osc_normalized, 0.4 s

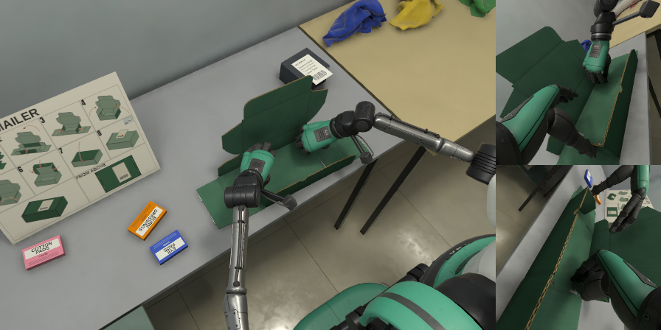R 569 -54 820, 35 -13 -93, 24 97 -4, 0, tips 15 40 123, 20 52 125, 3 51 124, -12 48 120, -27 48 109. L 539 121 880, 21 -25 -95, -63 70 -32, 96, tips 14 16 122, 21 -106 124, 4 -106 125, -13 -107 122, -28 -104 102. Base. Camera 124 456 1777, 44 -29 -85, -52 -85 2

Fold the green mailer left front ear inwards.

[0.000, 0.000, 0.000, 0.000, 0.000, 0.000, 1.00, 0.000, 0.000, 0.000, 0.000, 0.000, 0.000, 0.000, 0.000, 0.000, 0.000, 0.000, 0.000, 0.000, 0.000, 0.000, -0.061, -0.210, -0.024, 0.005, -0.001, 0.346, -1.00, -0.004, -0.017, 0.002, 0.000, 0.000, 0.000, 0.000, 0.000, 0.000, 0.000, 0.000, 0.000, 0.000, 0.000, 0.000, 0.000, 0.000, 0.000]
